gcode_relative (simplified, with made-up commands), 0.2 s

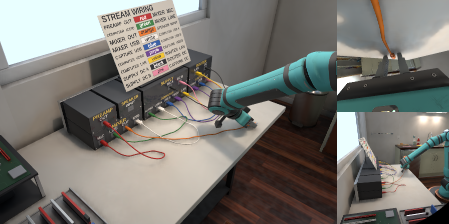R 552 -254 16, -33 -69 -64, 90 -43 0, 25. Camera 201 656 677, 56 -62 -56, -74 -67 0

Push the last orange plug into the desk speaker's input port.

G91 G1 X0.7 Y-0.4 Z-0.2 A0.0 B0.1 C-0.5 S0.5
